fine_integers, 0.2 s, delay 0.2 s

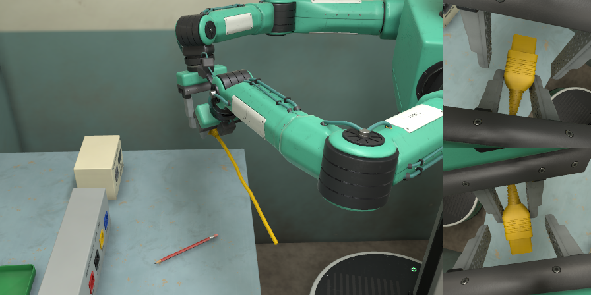R 596 168 1074, -17 24 -96, 81 58 0, 70. L 583 188 1055, 32 -48 -82, -82 -57 2, 33. Camera 380 1184 1709, 15 -81 -57, -98 -18 0
59574,16791,107412,-13147,-25515,-2001,6987,58277,18799,105499,24338,-12557,7607,3287

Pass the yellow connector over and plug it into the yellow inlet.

60567,13020,113201,-13153,-25520,-2008,6987,58260,18787,105537,24349,-12563,7604,0
